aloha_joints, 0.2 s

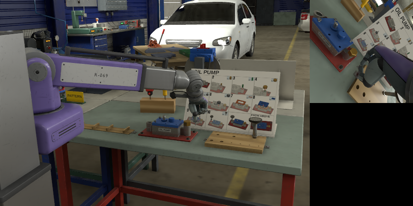R joints 44 79 104 31 -55 -69, 576 -384 88, 1 -12 -99, 98 18 -1, 0, tips 18 37 105, 20 55 103, 7 33 74, -8 30 67, -17 31 59. Torso joints 659. Base. Camera -799 -708 563, 90 34 -27, 34 -94 -3
[0.760, 1.383, 0.104, 0.544, -0.966, -1.199, 0.00, 0.018, 0.037, 0.105, 0.020, 0.055, 0.103, 0.007, 0.033, 0.074, -0.008, 0.030, 0.067, -0.017, 0.031, 0.059, 0.659, 0.000, 0.000, 0.000]

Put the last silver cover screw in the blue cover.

[0.691, 1.387, 0.081, 0.563, -0.998, -1.184, 0.01, 0.018, 0.040, 0.102, 0.020, 0.051, 0.101, 0.007, 0.033, 0.073, -0.008, 0.030, 0.065, -0.016, 0.031, 0.060, 0.659, 0.000, 0.000, 0.000]
